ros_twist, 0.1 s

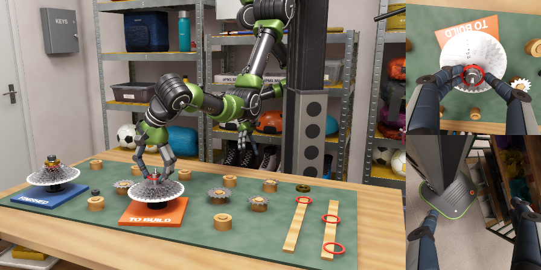R 92 -142 844, -4 56 -82, 63 66 42, 126, tips 0 -75 146, 12 74 147, -12 74 147. L 500 611 1012, -1 0 -100, 89 -46 -1, 36, tips 0 27 145, 12 -26 146, -12 -27 146. Base. Camera 427 1541 1352, -6 -97 -24, -100 7 -2

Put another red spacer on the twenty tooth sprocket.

right_twist: {linear: {x: 0.000, y: 0.000, z: 0.000}, angular: {x: 0.00, y: 0.00, z: 0.00}}
right_gripper: {position: 0.126}
right_thumb: {thumb_x: 0.000, thumb_y: 0.000, thumb_z: 0.000}
right_index: {index_x: 0.000, index_y: 0.000, index_z: 0.000}
right_middle: {middle_x: 0.000, middle_y: 0.000, middle_z: 0.000}
left_twist: {linear: {x: 0.000, y: 0.001, z: -0.014}, angular: {x: 0.00, y: 0.00, z: 0.00}}
left_gripper: {position: 0.021}
left_thumb: {thumb_x: 0.000, thumb_y: 0.000, thumb_z: 0.000}
left_index: {index_x: 0.000, index_y: 0.000, index_z: 0.000}
left_middle: {middle_x: 0.000, middle_y: 0.000, middle_z: 0.000}
cmd_vel: {linear: {x: 0.000, y: 0.000}, angular: {z: 0.00}}
